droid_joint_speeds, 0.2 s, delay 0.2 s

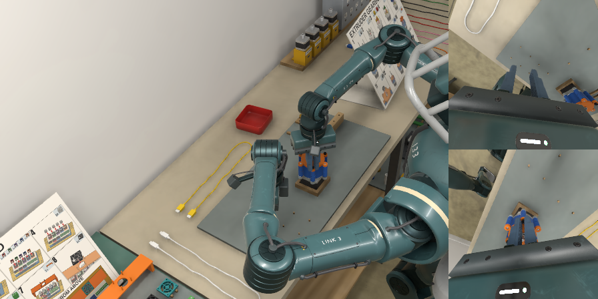R joints 106 6 -100 93 -74 81 123, 399 51 127, 0 0 -100, 63 78 0, 7. L joints 116 65 -108 121 -78 89 -90, 376 266 144, 0 0 -100, 57 -82 0, 29. Torso joints 379. Base. Camera -209 940 1193, 54 -50 -68, -74 -66 -10

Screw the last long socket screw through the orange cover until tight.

[0.08, 0.01, -0.09, 0.04, 0.05, -0.11, 1.17, 0.80, 0.00, 0.00, 0.00, 0.00, 0.00, 0.00, 0.00, 0.74, 0.000, 0.000, 0.000, 0.00]
